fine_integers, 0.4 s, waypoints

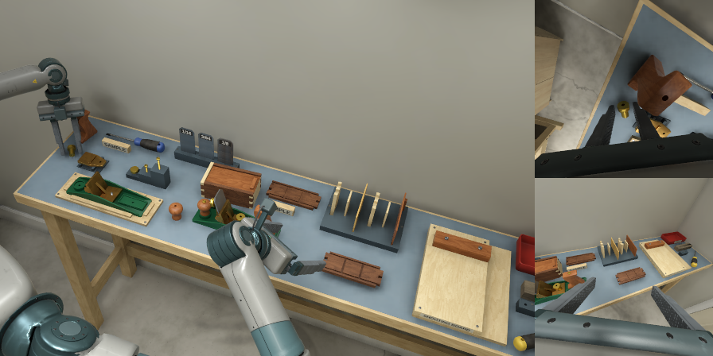R 565 -413 237, 73 -15 -67, -21 -98 0, 128. L 588 448 16, -17 -20 -96, 77 -64 0, 41. Base. Camera -80 -747 1200, 58 38 -72, 59 -81 4
56476,-41343,23688,27814,-2926,12345,12800,58787,44849,1602,27220,12781,-3673,4092,0,0,0

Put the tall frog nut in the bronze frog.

56466,-41366,23683,27891,-2866,12334,12800,58741,44795,2468,27216,12781,-3669,92,25,-34,-1
